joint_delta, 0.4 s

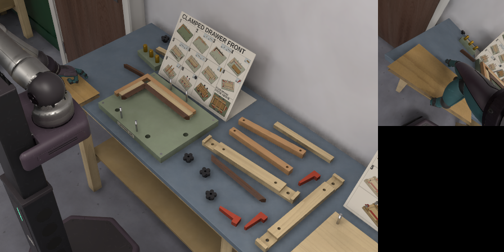R joints -100 70 -35 104 -41 6 123, 308 399 17, 0 0 -100, 100 8 0, 96, tips 15 2 124, 25 134 107, 4 135 117, -10 40 66, -21 39 59. Torso joints 830. Base. Camera -385 -1201 1440, 46 53 -71, 75 -66 0

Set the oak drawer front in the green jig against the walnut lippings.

R502504499497500498500500t500500500i502509491m500500500r500500500l500500499 B500500500
